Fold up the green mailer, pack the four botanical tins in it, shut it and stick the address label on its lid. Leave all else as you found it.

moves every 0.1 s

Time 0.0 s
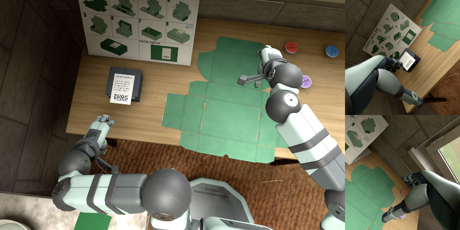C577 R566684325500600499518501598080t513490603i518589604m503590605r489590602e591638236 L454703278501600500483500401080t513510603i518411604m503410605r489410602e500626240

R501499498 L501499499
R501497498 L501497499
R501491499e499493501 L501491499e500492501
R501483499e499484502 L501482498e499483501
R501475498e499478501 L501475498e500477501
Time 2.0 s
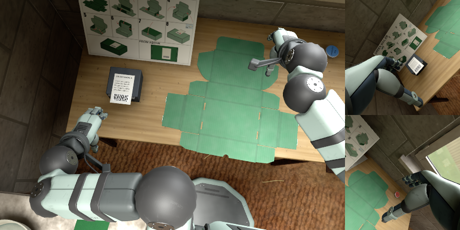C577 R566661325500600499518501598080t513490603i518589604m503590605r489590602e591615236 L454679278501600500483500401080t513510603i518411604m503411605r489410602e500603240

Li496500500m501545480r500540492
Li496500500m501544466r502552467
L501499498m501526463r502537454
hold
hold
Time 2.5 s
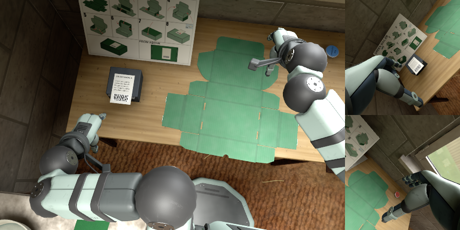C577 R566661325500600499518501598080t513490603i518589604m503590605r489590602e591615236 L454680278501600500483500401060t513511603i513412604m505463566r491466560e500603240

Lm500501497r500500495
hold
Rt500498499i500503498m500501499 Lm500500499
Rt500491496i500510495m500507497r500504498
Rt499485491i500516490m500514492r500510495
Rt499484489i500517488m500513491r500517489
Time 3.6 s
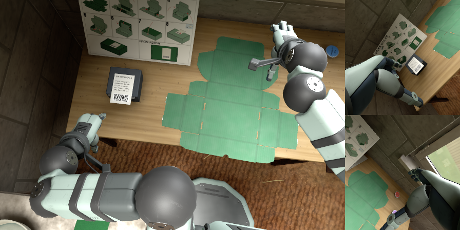C577 R566661325500600499518501598080t513470589i518610590m503610591r489610588e591615236 L454680278501600500483500401060t513511603i513412604m505463562r491466555e500603240

R505510497500493500500
R508521495500486500500
R510528493499482500500
R510529493499482500500
R509529493499481500500
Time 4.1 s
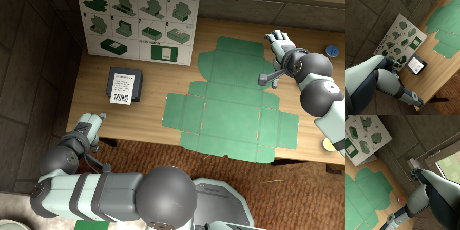C577 R570672323501600498495502600080t513469588i518610590m503610590r489611587e604613237 L455679278501600500483500401060t513511603i513412604m505463562r491466555e500603240

R509528493499481500500
R510529493499481500500
R510529494500482500500
R510529494500482500500
R510529493499481500500
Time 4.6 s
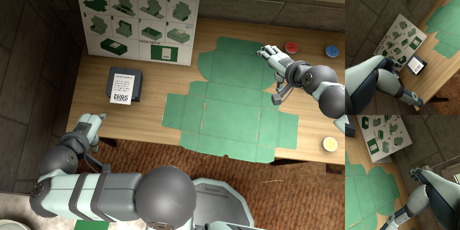C577 R573685320502600498465503594080t513469588i518610590m503610590r489611587e618617240 L454680278501600500483500401060t513511603i513412604m505463562r491466555e500603240

R510529493499481499500
R510528493499481499500
R510528494499482500500
R510529494499482500500
R510529494499482500500
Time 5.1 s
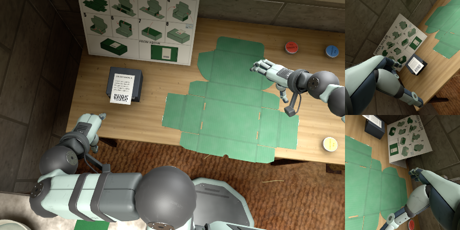C577 R579702317504600497433505574080t513469588i518610590m503610590r489611587e626624244 L454679278501600500483500401060t513511603i513412604m505463562r491466555e500603240

R510528493499481500500
R510528493499481500500
R510529493500482500500
R510529493500482499500
R512529492499483499500
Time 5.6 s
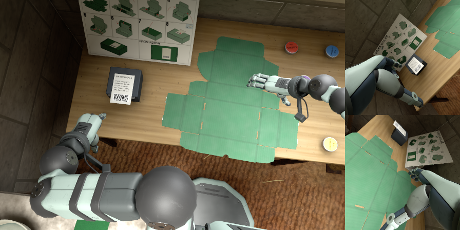C577 R583716315505600497414506551080t513469588i518610590m503610590r489611587e630632249 L454679278501600500483500401060t513511603i513412604m505463562r491466555e500603240

R517534489499488500500e511522508
R522537486e517521504
R517526489
R508510494
hold
